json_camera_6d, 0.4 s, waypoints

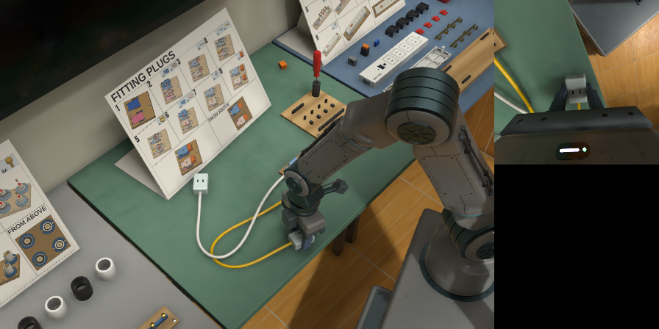R 123 166 1372, 2 65 76, 45 67 -59, 35. Base. Camera 1932, -2 -65 -76
{"arm": {"position": [0.123, 0.166, 1.372], "rotation": [0.892, -0.358, 0.277, 0.452, 0.671, -0.588], "gripper": 0.035}, "base": [0.000, 0.000, 0.000]}

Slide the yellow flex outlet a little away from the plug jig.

{"arm": {"position": [0.105, 0.172, 1.368], "rotation": [0.858, -0.405, 0.316, 0.514, 0.644, -0.567], "gripper": 0.032}, "base": [0.000, 0.000, 0.000]}
